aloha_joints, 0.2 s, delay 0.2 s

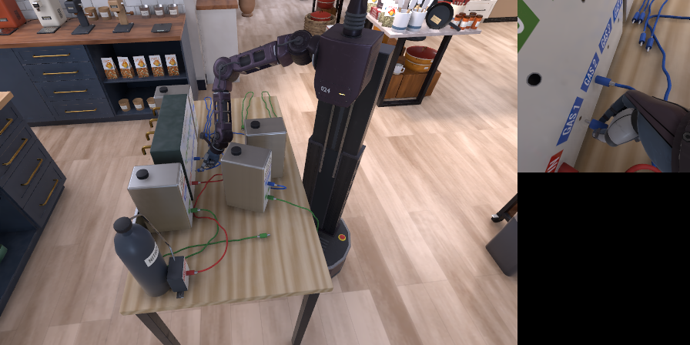R joints 48 66 -106 87 23 -44 -128, 403 -447 933, 80 -9 -59, -55 -50 -67, 3, tips 13 29 105, 13 52 106, 6 38 53, -9 36 47, -18 35 42. Torso joints 912. Base. Camera 1024 262 1830, -59 -38 -71, -54 84 0
[0.834, 1.150, -1.842, 1.517, 0.394, -0.762, -2.239, 0.04, 0.013, 0.029, 0.105, 0.013, 0.052, 0.106, 0.006, 0.038, 0.053, -0.009, 0.036, 0.047, -0.018, 0.035, 0.042, 0.912, 0.000, 0.000, 0.000]

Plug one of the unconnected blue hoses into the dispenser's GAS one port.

[0.793, 1.126, -1.822, 1.505, 0.270, -0.822, -2.134, 0.00, 0.014, 0.046, 0.099, 0.016, 0.034, 0.100, 0.006, 0.038, 0.053, -0.009, 0.036, 0.047, -0.018, 0.035, 0.043, 0.912, 0.000, 0.000, 0.000]
